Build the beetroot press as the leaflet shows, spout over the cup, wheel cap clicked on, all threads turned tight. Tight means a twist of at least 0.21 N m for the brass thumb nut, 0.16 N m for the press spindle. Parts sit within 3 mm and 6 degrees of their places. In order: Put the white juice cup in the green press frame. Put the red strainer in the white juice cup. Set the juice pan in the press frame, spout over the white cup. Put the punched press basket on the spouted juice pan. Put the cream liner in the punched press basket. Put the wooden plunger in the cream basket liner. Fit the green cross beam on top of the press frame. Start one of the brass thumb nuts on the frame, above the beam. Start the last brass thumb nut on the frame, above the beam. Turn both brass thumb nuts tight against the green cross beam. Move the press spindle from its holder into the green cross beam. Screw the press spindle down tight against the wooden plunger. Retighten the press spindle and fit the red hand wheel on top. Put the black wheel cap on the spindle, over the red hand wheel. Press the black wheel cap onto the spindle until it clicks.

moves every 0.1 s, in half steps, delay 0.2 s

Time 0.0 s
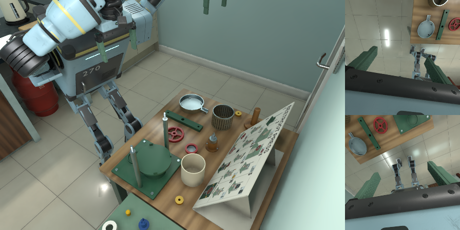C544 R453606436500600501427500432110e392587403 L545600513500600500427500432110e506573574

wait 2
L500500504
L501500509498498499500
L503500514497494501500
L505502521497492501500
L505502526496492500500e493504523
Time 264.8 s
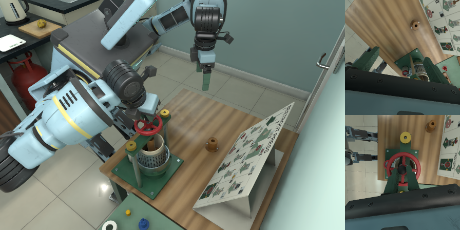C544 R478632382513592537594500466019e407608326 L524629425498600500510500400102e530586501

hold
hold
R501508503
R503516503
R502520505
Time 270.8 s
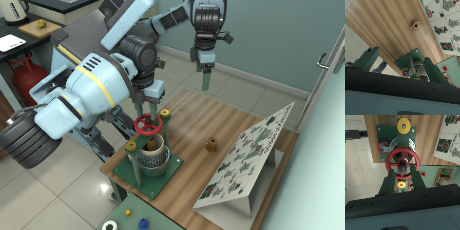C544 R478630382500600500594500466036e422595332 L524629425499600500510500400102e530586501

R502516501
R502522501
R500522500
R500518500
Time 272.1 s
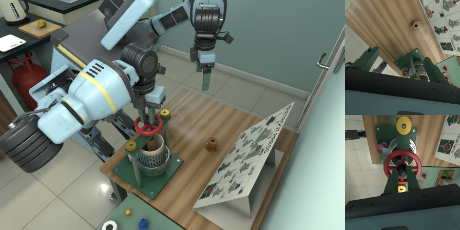C544 R478635382500600500594500466019e422597331 L524629425499600500510500400102e530586501

hold
R500502500
Re496494500
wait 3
R500500500
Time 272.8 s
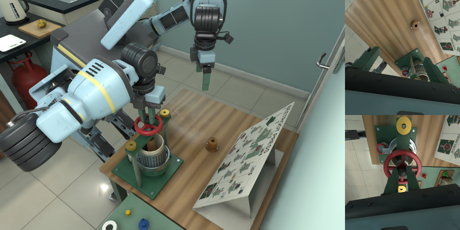C544 R478635382500600500594500466019e422597331 L524629425498600500510500400102e530586501

R500498500
hold
hold
R500496500500500500513
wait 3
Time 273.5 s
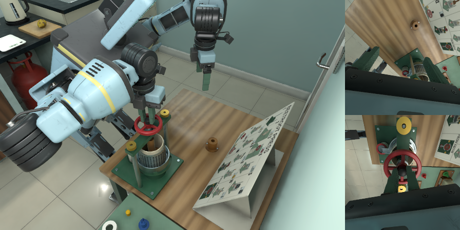C544 R478634382500600500594500466032e422596331 L524629425498600500510500400102e530586501

R500490500
R500470500
R486460497
R465464491
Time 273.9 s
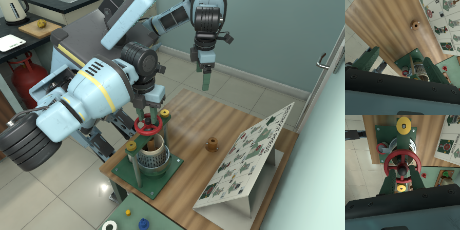C544 R478631382500600501594500466032e422595332 L524629425498600500510500400102e530586501

R437476480
R408490471
R406502470
R428508475e442542484
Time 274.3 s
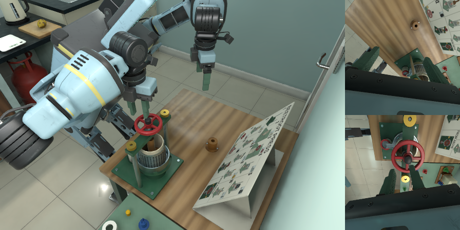C544 R468626379500600501594500466032e410597329 L524629426498600500510500400102e530586501

R457508483
hold
R498500499
hold
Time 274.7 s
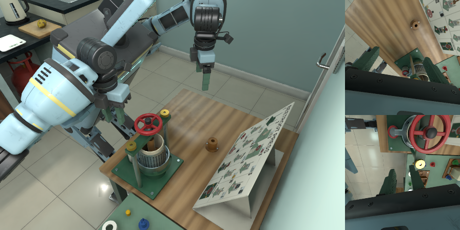C544 R454627374500600501594500466032e401604327 L524629425498600500510500400102e530586501

hold
hold
hold
hold
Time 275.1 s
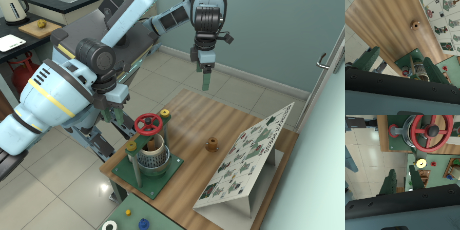C544 R454627374500600501594500466032e401603327 L524629425498600500510500400102e530586501

hold
hold
hold
hold
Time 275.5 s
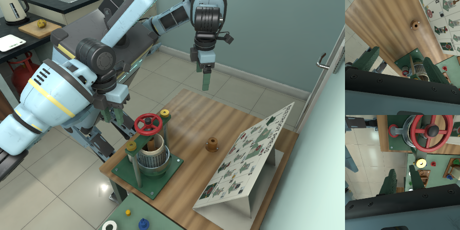C544 R454627374500600501594500466032e401603327 L524629425498600500510500400102e530586501

hold
hold
hold
hold
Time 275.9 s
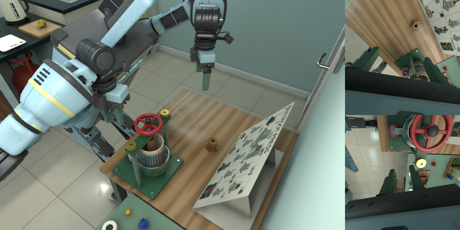C544 R454627374500600501594500466032e401603327 L524629425498600500510500400102e530586501

done
